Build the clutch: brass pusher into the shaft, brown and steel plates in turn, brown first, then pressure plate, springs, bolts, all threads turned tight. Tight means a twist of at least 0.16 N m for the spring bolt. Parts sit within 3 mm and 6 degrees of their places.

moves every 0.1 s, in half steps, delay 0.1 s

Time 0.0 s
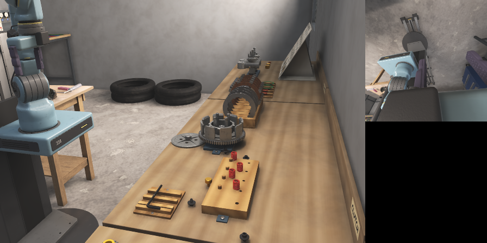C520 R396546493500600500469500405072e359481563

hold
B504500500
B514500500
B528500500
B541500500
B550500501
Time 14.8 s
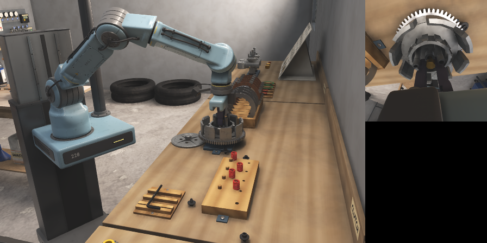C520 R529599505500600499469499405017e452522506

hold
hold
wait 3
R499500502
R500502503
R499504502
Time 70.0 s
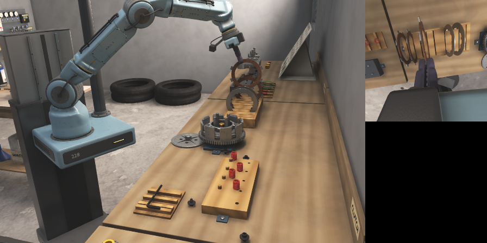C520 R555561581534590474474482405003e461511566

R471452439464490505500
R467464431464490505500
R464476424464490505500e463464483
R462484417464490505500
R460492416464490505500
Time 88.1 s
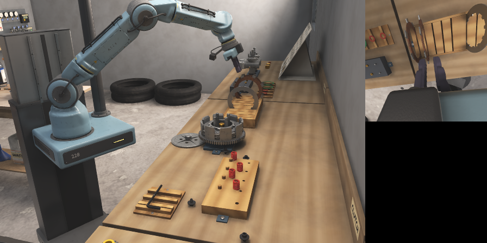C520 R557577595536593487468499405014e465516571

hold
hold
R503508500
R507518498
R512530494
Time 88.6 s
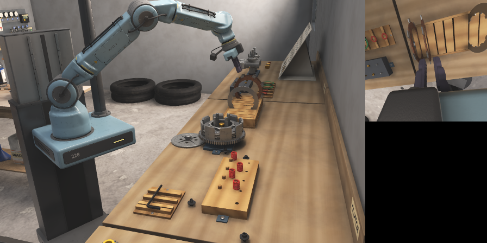C520 R557578595536592487468499405014e466517570

R513534492
R510528493
R508520496
hold
hold
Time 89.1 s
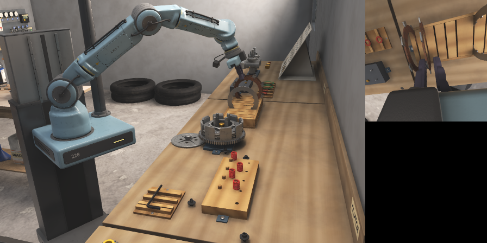C520 R560585594536592487468499405014e468521570

R497500500500500500486
hold
R500500500
hold
hold
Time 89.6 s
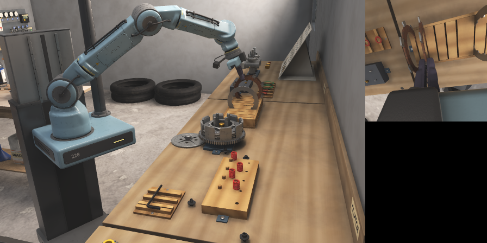C520 R560585594536592487468499405003e468521570

hold
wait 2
R500486500
R500468500
R500442497e494488495
R499422494496498499500e490486497
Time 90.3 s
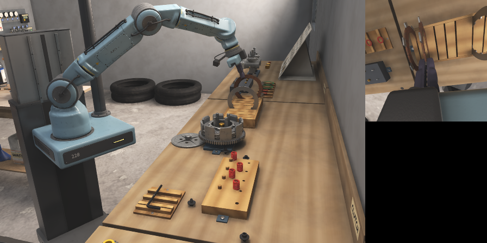C520 R560580594536593487468499405003e467519570

R493414480483496503500
R483420465472492504500
R479428455466490505500
R476436445466490505500
R472448440465490507500
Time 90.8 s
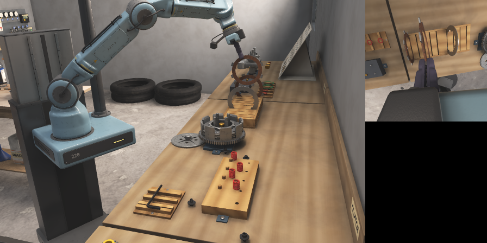C520 R556559585535589471475479406003e462513572

R468460432465492507500
R466472425466492505500
R464482421466490505500
R460488416464490505500
R461492419465490507500
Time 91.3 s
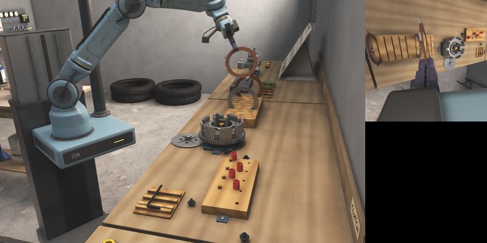C520 R547550565534578447485448416002e451502569

R461496419466490505500
R462500417466492505500
R461504419466492505500
R462508420466490505500
R462514420465490507500
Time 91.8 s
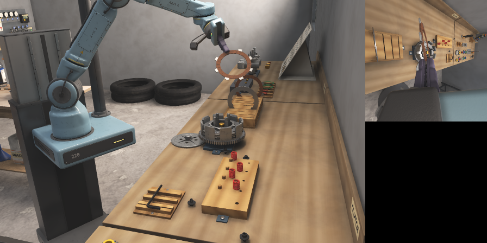C520 R536550542536558427495423436002e441495566

R464524424466492505500
R467542431466492505500
R469560437468490506500e516508492
R475578449471492506500
R478586456475494504500
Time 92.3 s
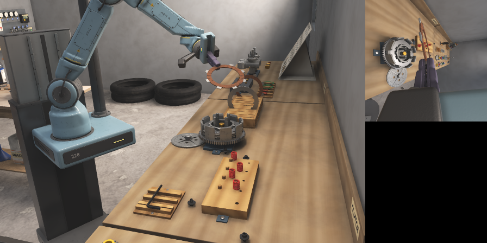C520 R526562523540535416505407463002e443496564

R483586465478494503500
R485578469480494503500
R489558477486496502500
R492536487490498503500
R496516495
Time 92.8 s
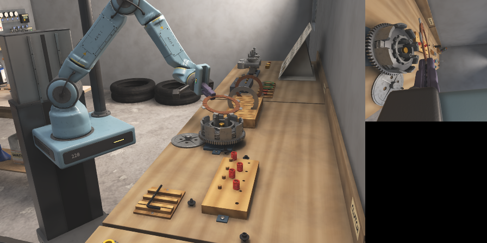C520 R523581514544521413509402481002e455505566

R500504500498500499500
hold
hold
R501508498500498500500
R501518498500496500500
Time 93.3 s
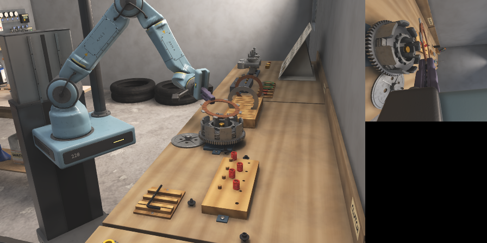C520 R522583514544520412509402482002e456506566

R503532500500496500500
R502538501500496500500
R502534501
R500524500
R500518500
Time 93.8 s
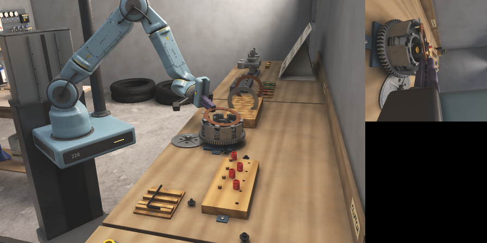C520 R523591514547520414509402482002e461511566

R500516500
hold
hold
hold
R500500497500500500510
